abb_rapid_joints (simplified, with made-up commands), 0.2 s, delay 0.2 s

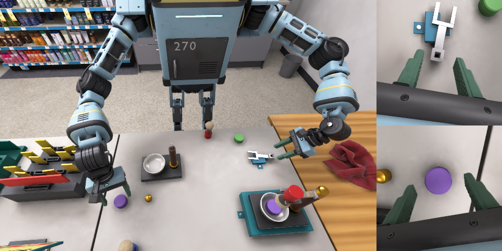R joints 62 33 -49 61 -125 73 -2, 608 -333 852, 25 8 -96, 32 -95 1, 73. L joints 76 55 -89 72 -60 66 -96, 469 326 865, -9 -57 -82, -99 17 0, 46. Torso joints 504. Base. Camera 816 -92 1491, -64 5 -77, 7 100 0
T_ROB_R: MoveAbsJ [62.1,33.3,-49.0,61.4,-125.3,73.1,-2.1], v10, fine, tool0;
T_ROB_R: g_MoveTo 73.3;
T_ROB_L: MoveAbsJ [76.4,54.9,-89.2,72.4,-59.8,66.4,-96.5], v10, fine, tool0;
T_ROB_L: g_MoveTo 46.3;
Set_torso [504.0];
Set_base [0.0,0.0,0.0];

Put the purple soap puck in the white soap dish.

T_ROB_R: MoveAbsJ [61.6,30.9,-49.7,56.4,-125.9,69.5,-3.9], v100, fine, tool0;
T_ROB_L: MoveAbsJ [76.4,55.0,-89.2,72.4,-59.8,66.4,-96.5], v10, fine, tool0;
Set_base [-0.1,0.0,0.0];
